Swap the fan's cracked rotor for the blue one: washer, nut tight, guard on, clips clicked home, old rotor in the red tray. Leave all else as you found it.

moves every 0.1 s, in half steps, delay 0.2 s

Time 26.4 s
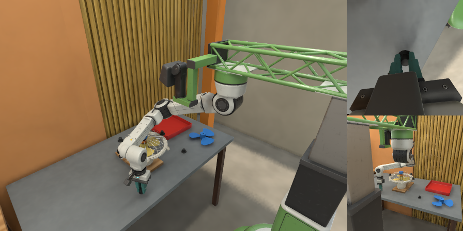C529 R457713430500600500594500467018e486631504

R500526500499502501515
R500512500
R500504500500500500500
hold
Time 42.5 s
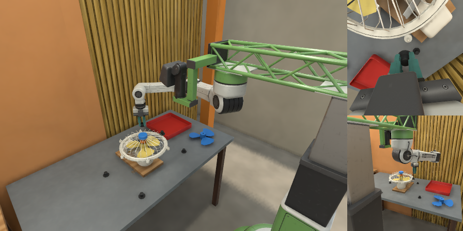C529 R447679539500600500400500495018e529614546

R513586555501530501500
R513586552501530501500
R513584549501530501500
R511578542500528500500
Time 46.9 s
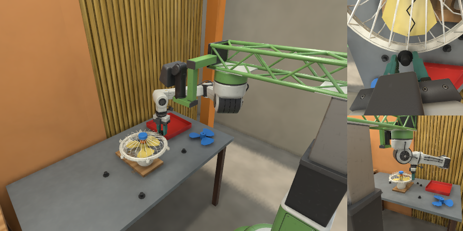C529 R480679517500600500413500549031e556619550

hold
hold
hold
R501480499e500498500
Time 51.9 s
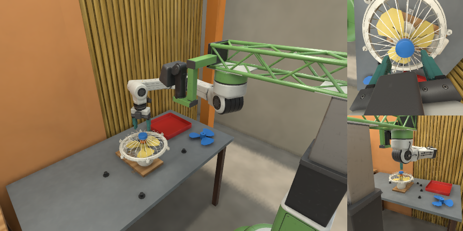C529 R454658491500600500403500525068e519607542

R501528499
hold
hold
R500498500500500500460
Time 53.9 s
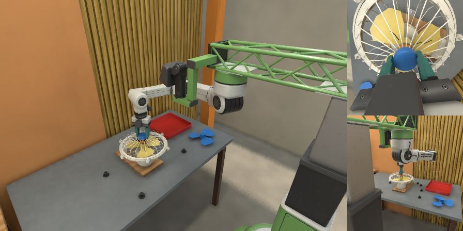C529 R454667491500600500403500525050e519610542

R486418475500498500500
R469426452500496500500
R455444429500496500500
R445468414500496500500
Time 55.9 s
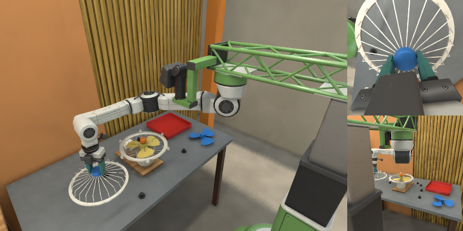C529 R410675422501600500401501513050e470611477

R500590500
R500570503501498501500
R501554501
R500538500
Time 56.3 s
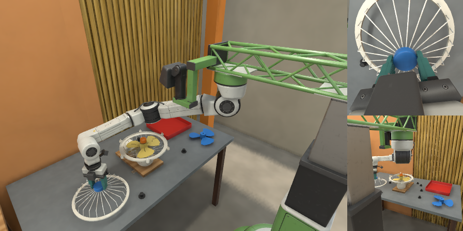C529 R409696421500600500401500511050e471621473

R500530500500500500518
R500514500
R501504499
hold
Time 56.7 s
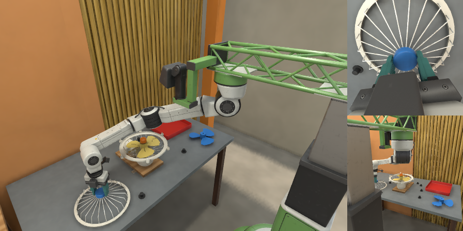C529 R409704422500600500401500511050e472625471

hold
hold
hold
hold
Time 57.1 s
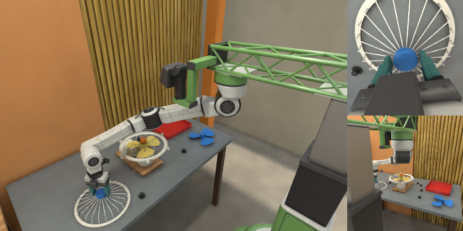C529 R409705421500600500401500510068e472625471

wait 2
R500468500
R503440506
R518428530500502500500
R535434555499504499484
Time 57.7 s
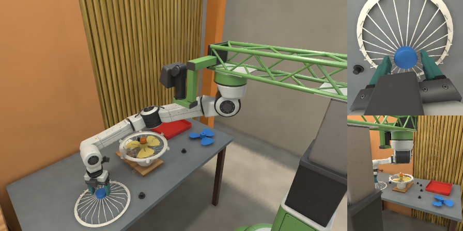C529 R409698422500600500401500510068e471622473

R547440572499506499500
R552446578
R554450579500504500500
R552452581501506499500
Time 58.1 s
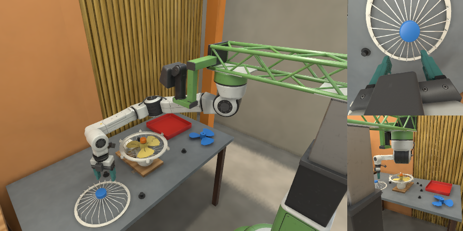C529 R418685435499600500401499514059e476615494

R552450581501506499500
R552450581500504497500
R552450581499504499500
R552452581499506499500
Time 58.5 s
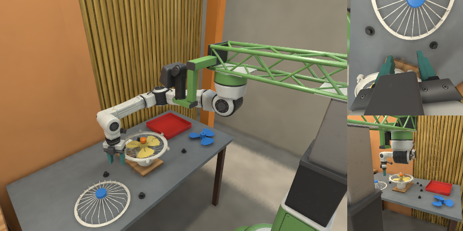C529 R429675452499600500401499517052e485610513

R552452581
R552452578501504499500
R551452579501506499500
R554452579e574482559
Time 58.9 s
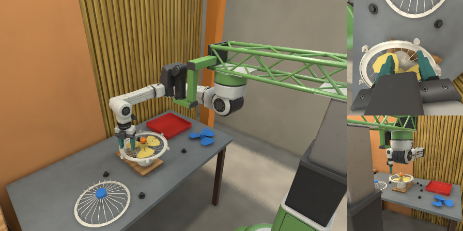C529 R440665469499600500402499521052e498604529

R552454581500504500500
R550466578500506500500
R538508558
R523548534
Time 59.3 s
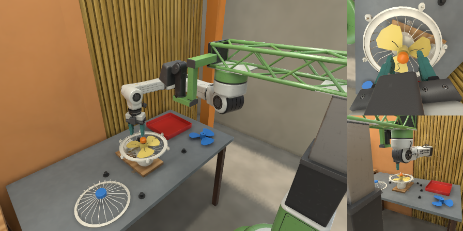C529 R451656486499600500403499524052e514600540

R510572513
R503574503
R500562500
R500546500
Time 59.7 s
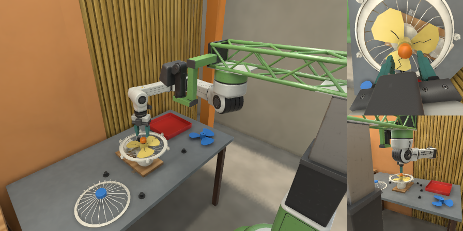C529 R454669491500600500403500525052e519607542

R500524500
R500508500
hold
R500500500500500500460
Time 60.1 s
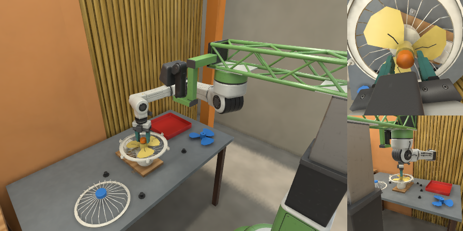C529 R454675491500600500403500525052e519610542

R500500500500500500460
R501498499500500500460
R501498499
R500498500500500500460
R500500500500500500460
hold
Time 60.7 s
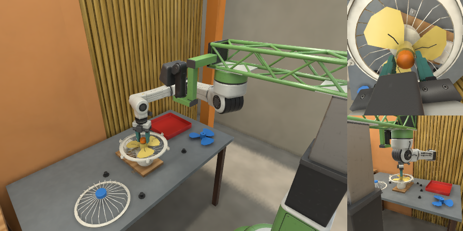C529 R454675491500600500403500525038e519610542

hold
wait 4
R500498500500456500500
R500498500500410500500
R500498500500390500500
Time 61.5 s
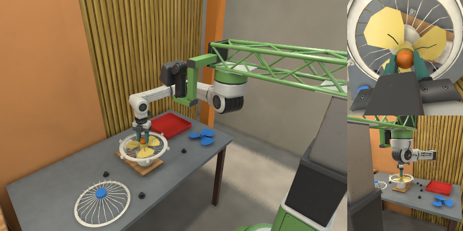C529 R454675491500600500402500522036e519609542

R500496500500388500500
R500496500500388500500
R500496500500388500500
R500496500500388500500
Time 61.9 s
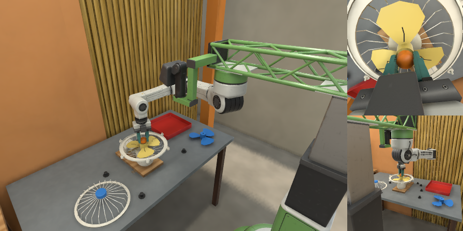C529 R454675491500600500416500446036e518606542

R500496500500388500500
R501496501500390500500
R501496501500390500500
R501496501500388500500e501496501
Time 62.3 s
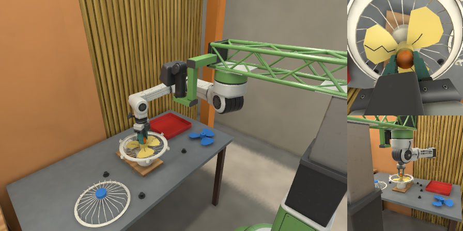C529 R454675491500600500482500402036e518603542

R501496501500388500500
R501496501500388500500
R501496501499390501500
R501496501499390501500
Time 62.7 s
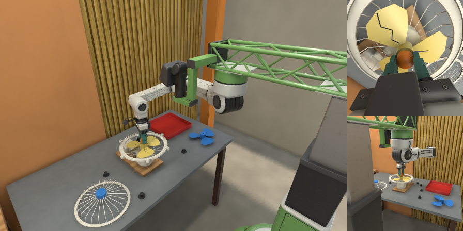C529 R454675491500600500559500420036e517602542

R501496501500388500500
R501496501500388500500
R501496501500390500500
R500496503500390500500
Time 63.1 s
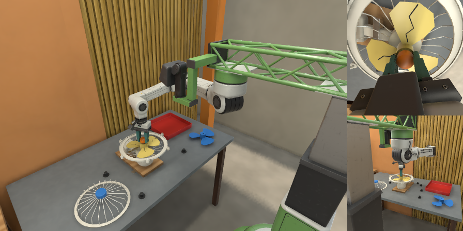C529 R454675491500600500599500488036e517600542

R500496503500388500500
R500496503500388500500
R500496503500390500500
R499496501500390500500e500498500
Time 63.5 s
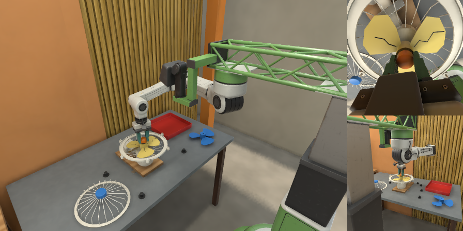C529 R454675491500600500577500564036e517599542

R499496501500388500500
R499496501500388500500
R499496501500396500500
R499496501500434500500
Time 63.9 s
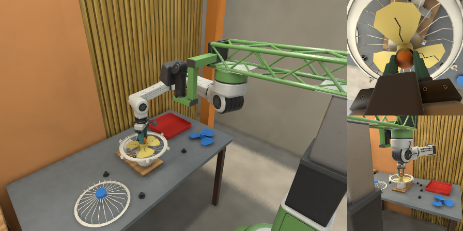C529 R454675491500600500506500600036e516598542

hold
R500496500500496500500
hold
hold
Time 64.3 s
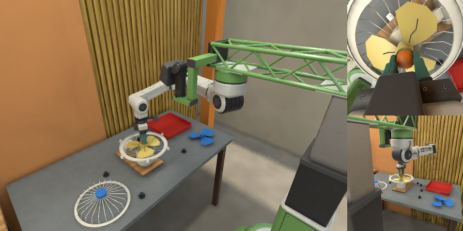C529 R454675491500600500467500594036e516597542

R499496501500500500510
hold
hold
hold
hold
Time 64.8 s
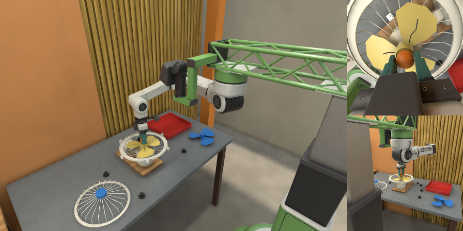C529 R454674491500600500467500594046e516597542

hold
R501500499500524500500
R501500499500568500500
R501500499500598500500
R500498500500608500500e506514503
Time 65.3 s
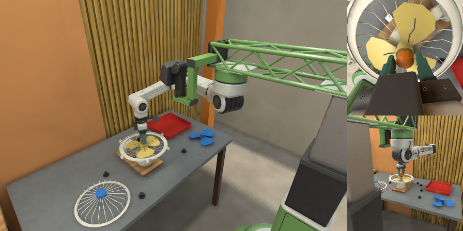C529 R454674491500600500488500599046e516597542

R500498500500610500500
R500500500500610500500
R500502500500610500500
R500500500500610500500
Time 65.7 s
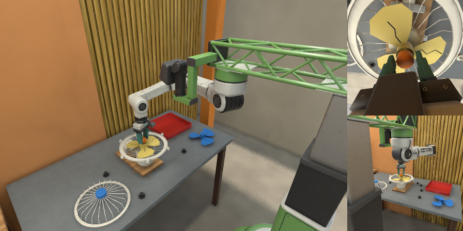C529 R454674491500600500563500578046e517599542

R500500500500610500500
R501500499500610500500
R503500500500610500500
R500498500500608500500
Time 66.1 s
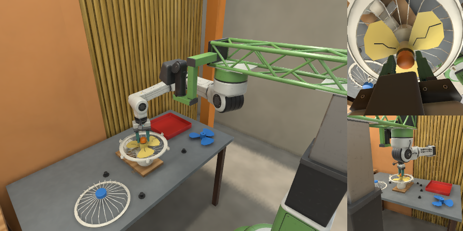C529 R454675491501600500600499508046e517601542

R500498500500608500500
R500500500500610500500
R500500500500610500500
R500500500500610500500
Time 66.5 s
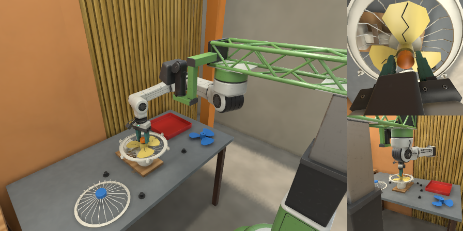C529 R454675491500600500575499434046e518602542

R501500499500610500500
R501500499500610500500
R500500500501608499500
R500500500501608499500
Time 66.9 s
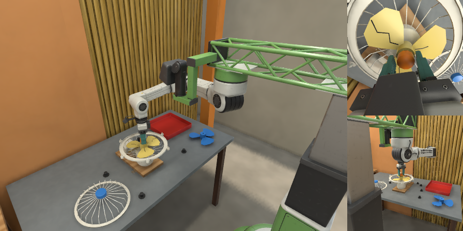C529 R454675491500600499504499400046e518603542

R500498500500610500500
R500498500500610500500
R500500500500610500500e504518501
R499500499500610500500
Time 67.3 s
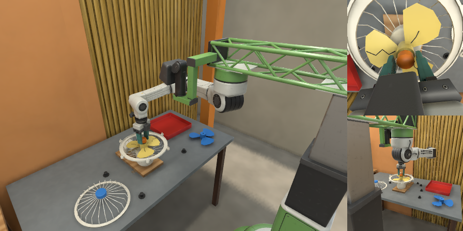C529 R454675491500600500431500428046e518605542

R501500499500610500500
R500498500501610499500
R500500500500586500500
R500500500500542500500
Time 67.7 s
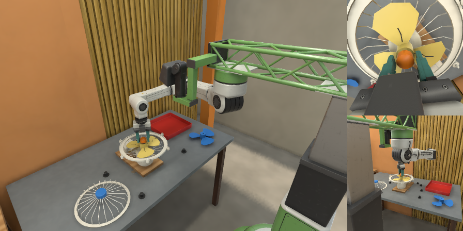C529 R454675491500600500400500500046e519608542

hold
hold
R500500500500500500460
R500500500500500500460
R500500500500500500460
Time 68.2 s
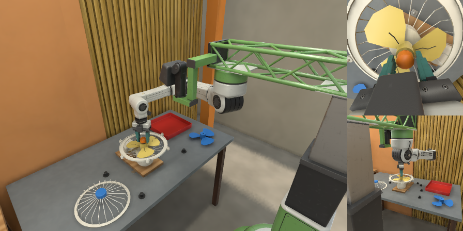C529 R454675491500600500402500519046e519609542

hold
R500498500500500500462
hold
R500498500500476500500
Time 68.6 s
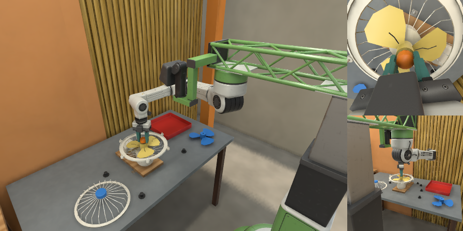C529 R454675491500600500402500519037e519609542

R500498500500432500500
R500498500500402500500
R500496500500392500500
R500496500500390500500
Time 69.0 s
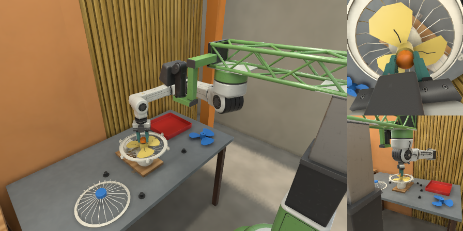C529 R454675491500600500403500477036e518607542

R500496500500390500500
R501494499500390500500e503496503
R501494499500390500500
R503494500500390500500
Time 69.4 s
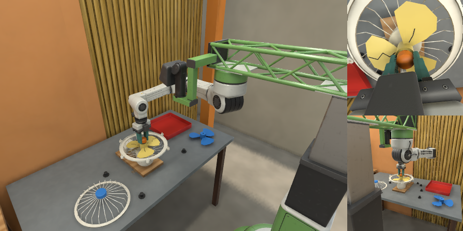C529 R454675491500600500449500414036e518605542

R501494501499388501500
R501494501500388500500
R501494501500390500500
R501494501500390500500
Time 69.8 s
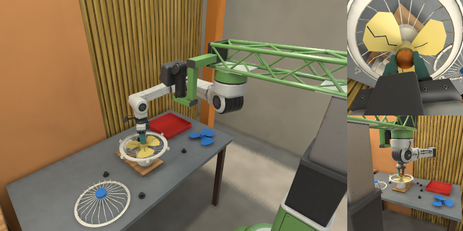C529 R454675491500600500528500404036e517603542

R501494501500390500500
R501494501500390500500
R501494501500390500500
R501494501500390500500
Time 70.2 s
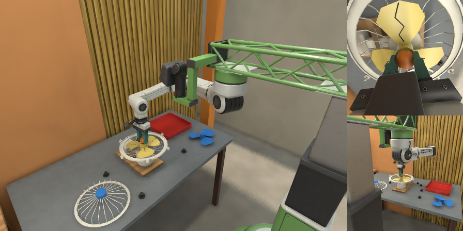C529 R454675490500600500589500454036e517601542

R500494503500390500500
R500494503500390500500
R500494503500390500500e500496500
R500494503500390500500
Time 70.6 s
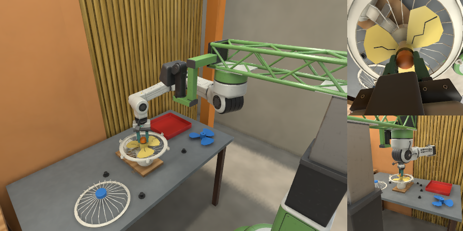C529 R454675490500600500595500532036e517599542

R500494503500390500500
R500494503500390500500
R499494501500390500500
R499494501500390500500
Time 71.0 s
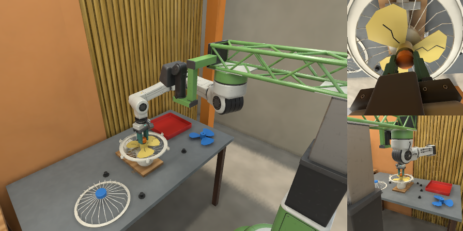C529 R454675491500600500542500591036e517598542

R499494501500390500500
R499494501500414500500
R499494501500458500500
hold
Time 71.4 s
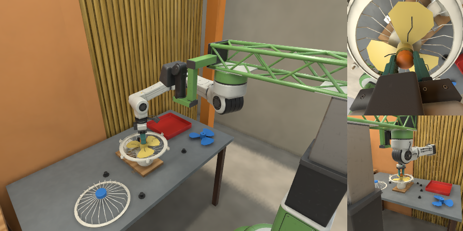C529 R454675491500600500469500595036e517597542

hold
R500500500500500500500
hold
hold
hold
R500500500500500500510
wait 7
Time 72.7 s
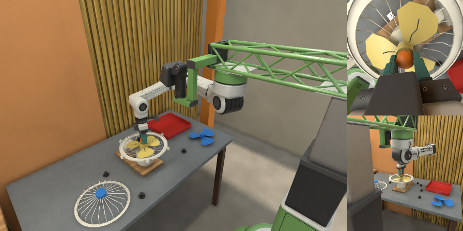C529 R454675491500600500464500593036e517597542

hold
hold
R501498499500504500500
R500496500500538500500
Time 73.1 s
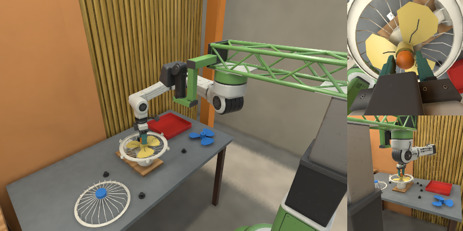C529 R454675491500600500464500593046e517597542

R499496501500580500500
R499496501500602500500
R500498500500608500500
R500498500500610500500
